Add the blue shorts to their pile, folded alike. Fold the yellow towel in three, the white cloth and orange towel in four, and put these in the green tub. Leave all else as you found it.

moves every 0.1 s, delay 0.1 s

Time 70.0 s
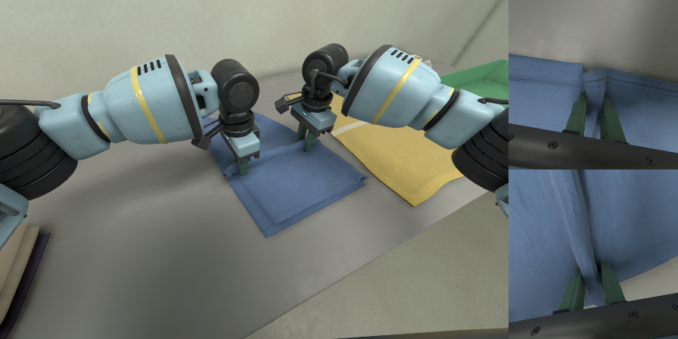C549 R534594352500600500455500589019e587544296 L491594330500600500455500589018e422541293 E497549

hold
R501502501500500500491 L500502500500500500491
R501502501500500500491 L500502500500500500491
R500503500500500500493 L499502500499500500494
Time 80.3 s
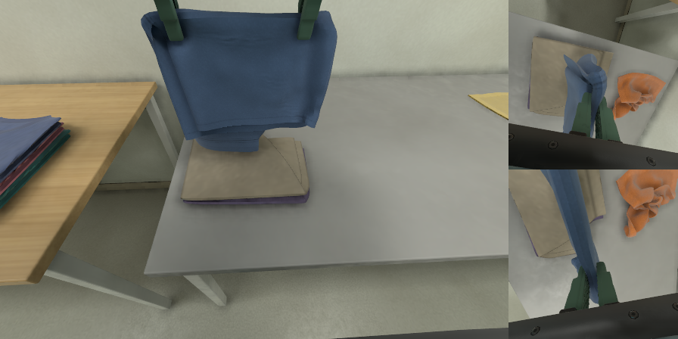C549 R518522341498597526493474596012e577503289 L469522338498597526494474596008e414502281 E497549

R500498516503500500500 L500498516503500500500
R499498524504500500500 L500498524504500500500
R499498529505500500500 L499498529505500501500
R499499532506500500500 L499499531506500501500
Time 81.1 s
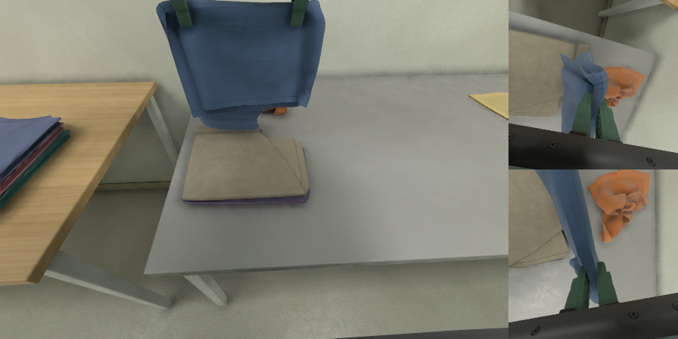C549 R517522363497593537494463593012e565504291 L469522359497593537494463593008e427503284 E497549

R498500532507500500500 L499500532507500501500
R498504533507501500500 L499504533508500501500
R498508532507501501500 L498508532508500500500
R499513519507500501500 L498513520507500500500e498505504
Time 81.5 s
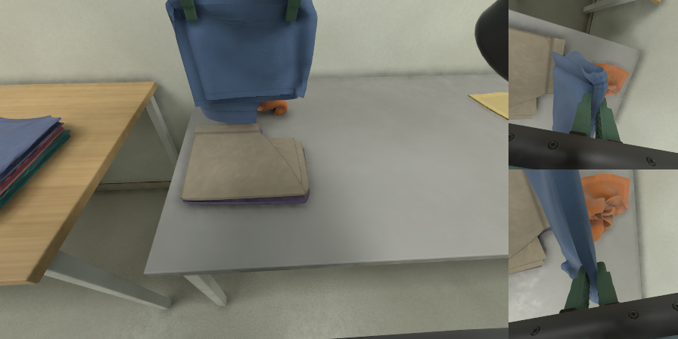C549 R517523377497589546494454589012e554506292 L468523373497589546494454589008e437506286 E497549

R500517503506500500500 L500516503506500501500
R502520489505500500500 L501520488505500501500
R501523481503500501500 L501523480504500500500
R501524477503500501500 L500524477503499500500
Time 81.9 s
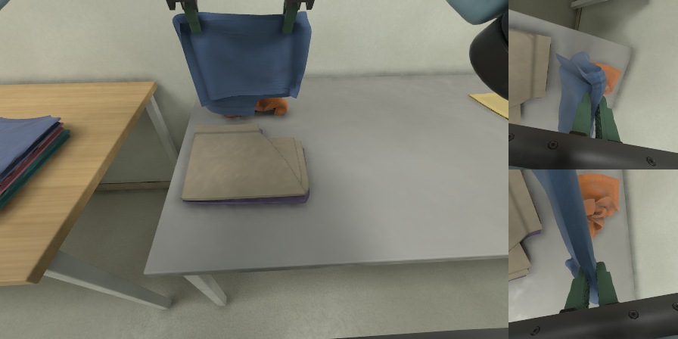C549 R517532376497584553495446584012e569510294 L468532372496585553495447584008e422509286 E497549

R501522476503500500500 L501522477503500500500
R501520475503500500500 L502521475503500500500
R501520475502500500500 L501521475503500500500
R501521475502500500500 L501521476503500500500
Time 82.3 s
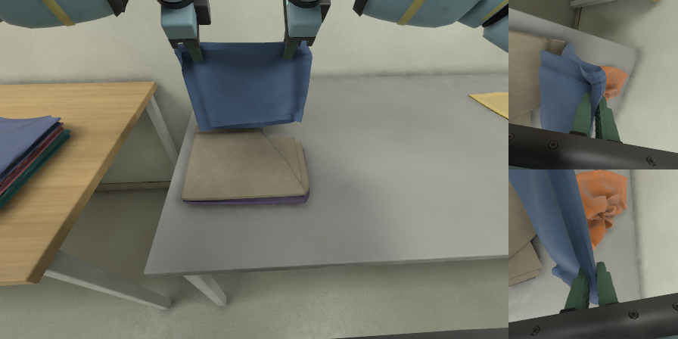C549 R517540367497582557495443582011e582514293 L469540363496582557495443582008e410512284 E497549

R501521476503500500500 L501521477503500500500
R502521477504500501500 L502521476503500501500e485503495
R502521478504500501500 L502521477503500501500
R501517482 L501516482503500500500
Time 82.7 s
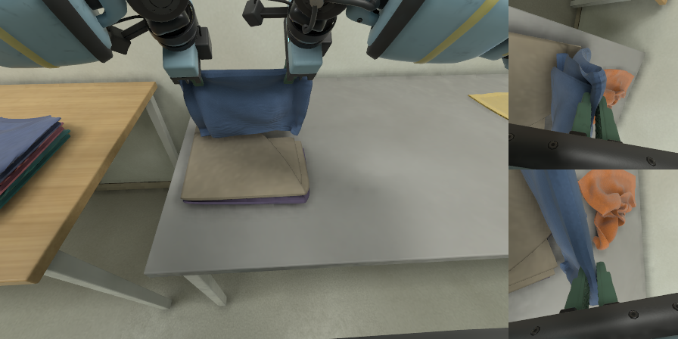C549 R518551355496578562495438578011e590518291 L469550352496579561495438579008e403515282 E497549

R500512487501500500500 L500513487502500500500
R500505493 L500506494
hold
R500500500 L500499500
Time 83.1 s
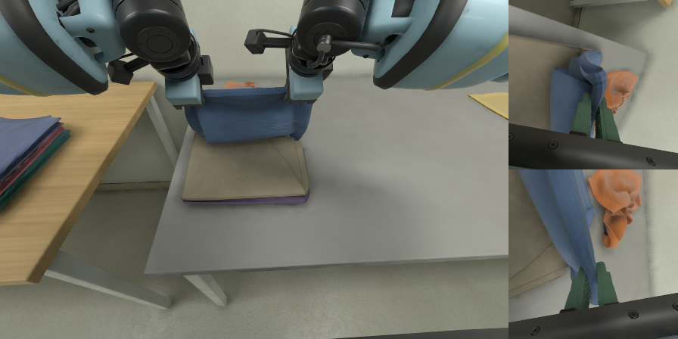C549 R518554352496578563495437578011e592519291 L470554348496578563495437578008e401516282 E497549

hold
R500500500
hold
hold
hold
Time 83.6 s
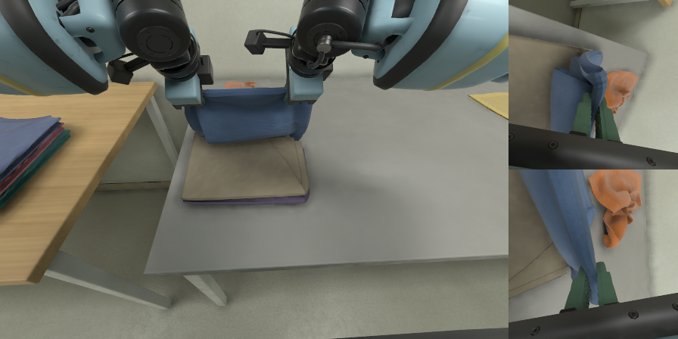C549 R518554352496578562495437578011e592519291 L469554348496578563495437578008e401516282 E497549

R500504495501500500500 L500504495501500500500
R501509489502500500500e505500498 L501509489
R501513483502500500500e508501497 L501513483502500500500
R501515480502500500500 L501516479503500500500
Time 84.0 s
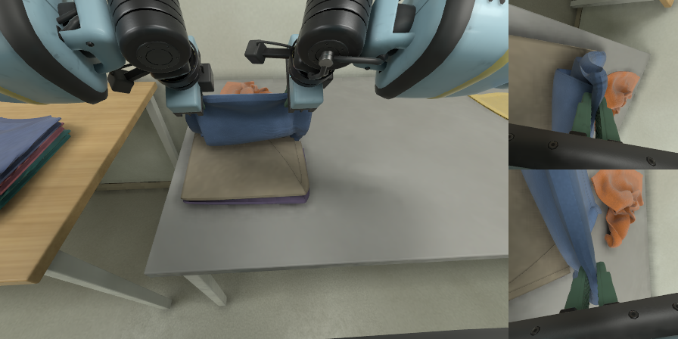C549 R518557348496577564495436576011e594520290 L470557344496577564495436577008e399517281 E497549

R501518478502500500500 L501519477503500501500
R502519478502500500500 L501518478503500501500
R502519478503500500500 L501518479
R501518478503500500500 L501518478502500500500
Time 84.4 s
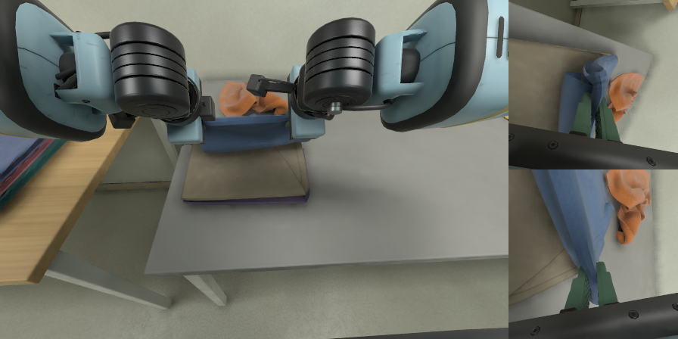C549 R519565338496574567495433574011e597523290 L470565335496574567496433574008e396521281 E497549

R501518478502500500500 L501519478503499500500e497504500
R501519478502500500500 L501519478503499500500
R501519478503500500500 L501518478503500501500
R501519478503500500500e499506502 L501518478
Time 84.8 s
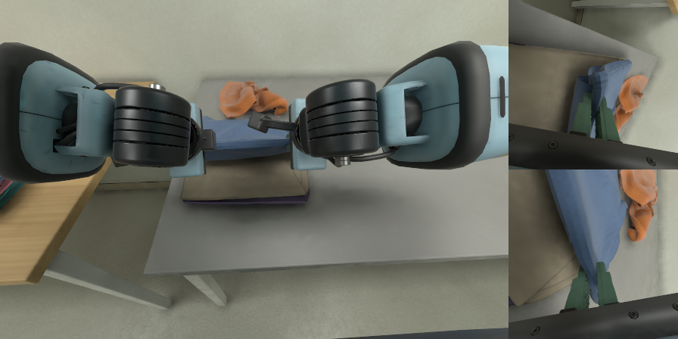C549 R519573329495571570495430571011e598527290 L471573325495571570495430571008e396523281 E497549

R501519478502500500500 L501519478502500500500
R501517480502500500500 L501518479503500500500
R501514484502500500500 L501514484
R501510488 L501510489501500500500
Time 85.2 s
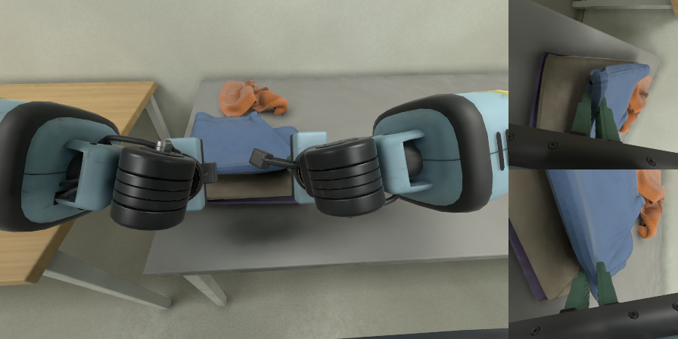C549 R520580320495569572495427569011e598530291 L471580317496569572496427569008e397527283 E497549

R500505494501500500500 L500505494
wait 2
R500500500
hold
R500500499 L500501499
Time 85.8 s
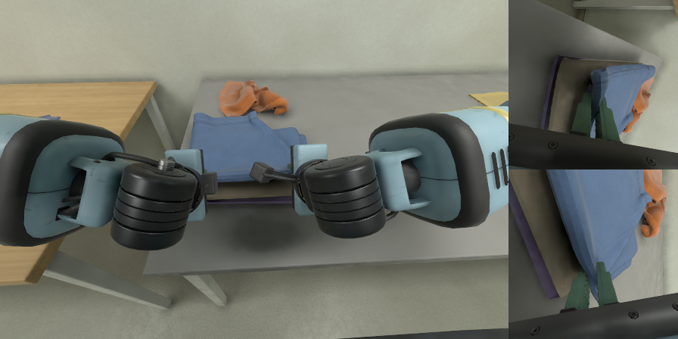C549 R520581318495568573495427568011e597531291 L471581315496569573495427568008e397528283 E497549

R500502497500501501500 L500502498501500501500
R501504494501501501500 L501504496501501501500
R501506493501501500500 L501505496501501500500
R501505493501501500500 L501505496501501500500
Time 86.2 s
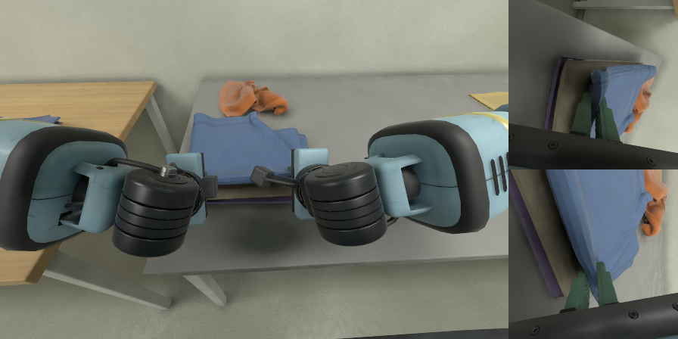C549 R520583316496567574496426567011e596532291 L471583314496568574496426568008e398529283 E497549

R501503495 L500503497501501500500
hold
hold
hold
R500499500500500499519 L500500500500500500520
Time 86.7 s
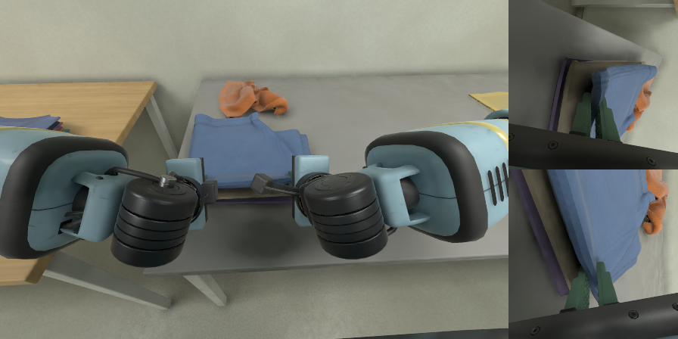C549 R520583315496567574497426567011e596533292 L471583313497567574497426567008e398529284 E497549

R500498500 L500499500
hold
R500501498499500500505 L500501498499500500509
R500501495 L501502494
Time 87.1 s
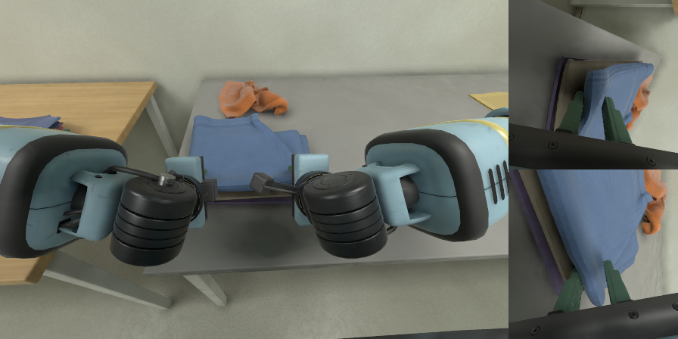C549 R520583315496567574497426567031e596532292 L471582313497566575497425566029e398529283 E497549

R500500489500500500503 L501501488499500500504
R501498484499500500500 L501499483498500500500e504495501
R501496481497500500503 L501497481497500500503
R501491480494500500500 L502492480494500500500
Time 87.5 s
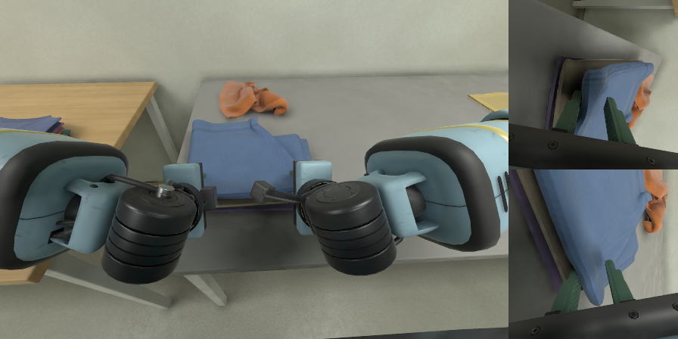C549 R520583310496568573497427568037e595533292 L472583308496568573497427568035e399529284 E497549

R501488481490500500500 L501488481490500499503
R501484488488498499500 L501484488488499499500
R501483495487496498505 L500484494487496499503
R503482499487495498500 L500482498486494498500
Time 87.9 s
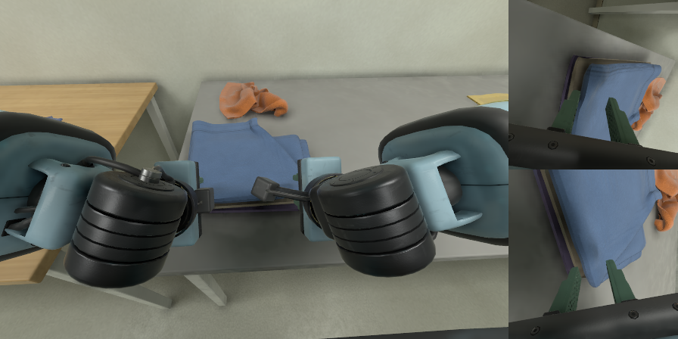C549 R521576304495581559493441580042e597528291 L472576302495581559493441580041e398525283 E497549

R505481501487493498500 L500481500486493498503
R506480502486492498500 L500480501486493498500
R507480502486493498503 L501480501487493498500
R507484502489494499500 L500483501490494498500
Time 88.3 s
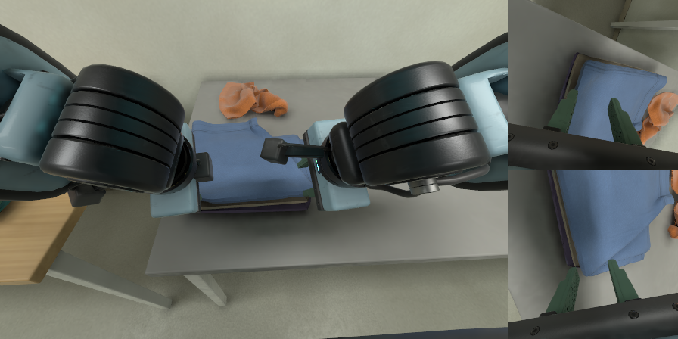C549 R523569305493590543484456588045e604524286 L472569302493590543484456588044e398521282 E497549

R505488502493496499500 L500488500493496499500
R503494502497498499500 L500494500496498500500
hold
R500500500 L500500501
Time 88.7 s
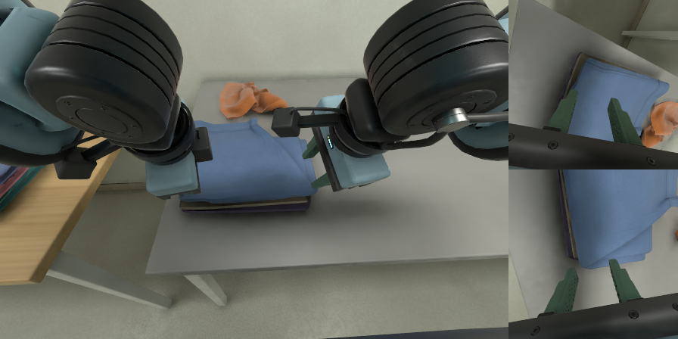C549 R524565305492593537479462590045e606523285 L472565303492593536480463591044e399519282 E497549

hold
hold
B500499500
B500498500
B500497500
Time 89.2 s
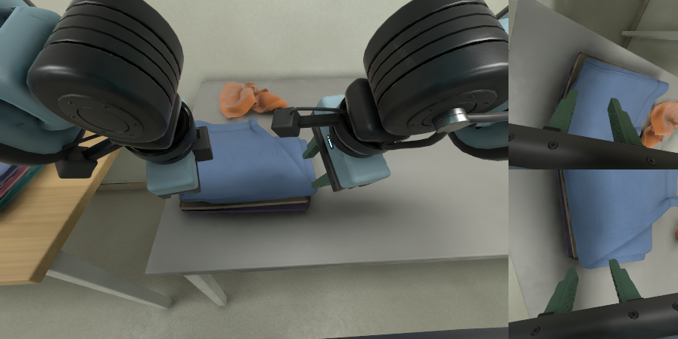C549 R524565305492593537480462590045e606523285 L472565303492593536480463591044e399519282 E497549

B500495500
B500493500
B501492500
B501491500
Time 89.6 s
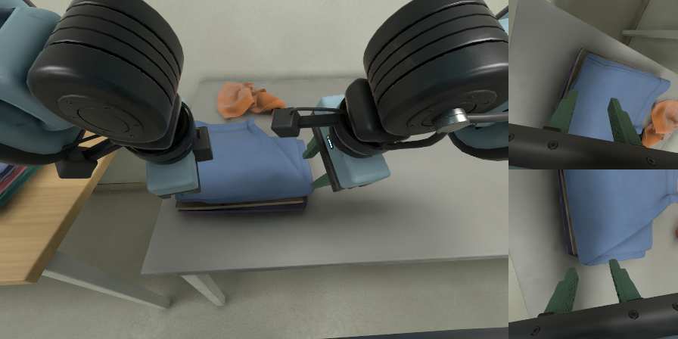C549 R524565305492593537480462590045e605523285 L472565303492593536480463591044e399519282 E497549

B501490500
B500488500
B500487500
B500486500
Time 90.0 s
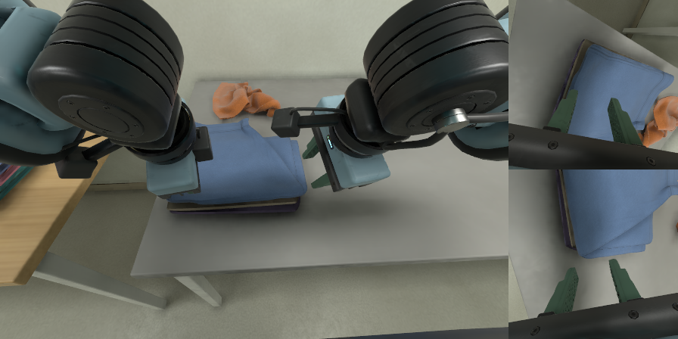C549 R524565305492593537480462590045e605523285 L472565303492593536480463591044e398520282 E497549

B501484500
B501482500
B501481500
B501480500
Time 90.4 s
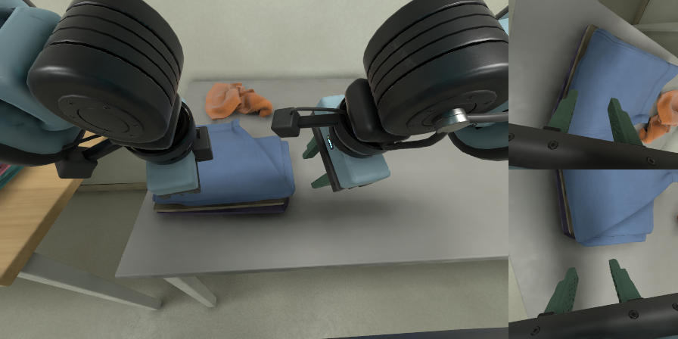C549 R524565305492593537480462590045e604523285 L472565303492593536480463591044e398519282 E497549

B501479500
B501478500
B501477500
B501476500
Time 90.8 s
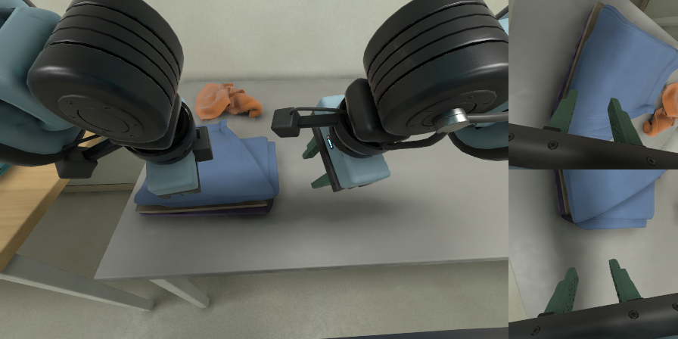C549 R524565305492593537480462590045e605523285 L472565303492593536480463591044e399519282 E497549

B501474500
B501473499
B501472499
B501471500
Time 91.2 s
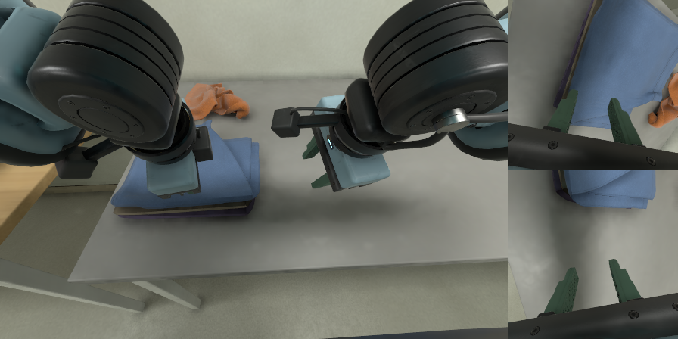C549 R524565305492593537480462590045e604523285 L472565303492593536480463591044e397519282 E497549

B502470500
B502469500
B501468500
B501467500
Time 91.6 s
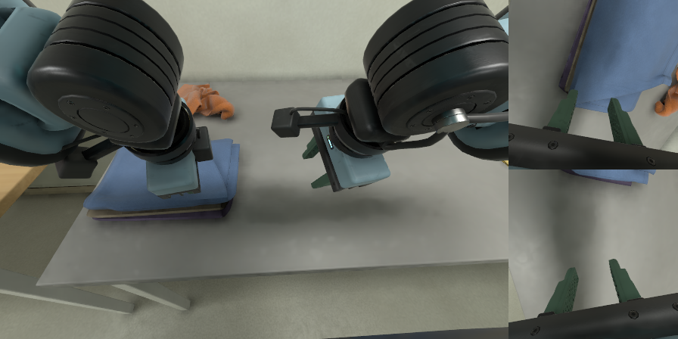C549 R524565305492593537480462590045e605523285 L472565303492593536480463591044e399519282 E497549

B502466500
L500500500 B502466500
B501465500
B501464500
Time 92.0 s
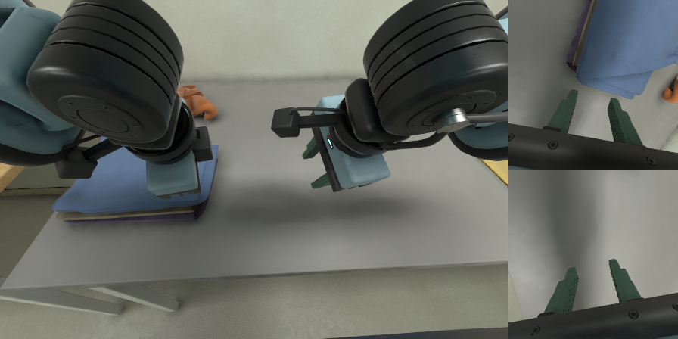C549 R524565305492593537480462590045e605523285 L472565303492593536480463591044e399519282 E497549

B502463500
B502463500
B502462500
B502461500
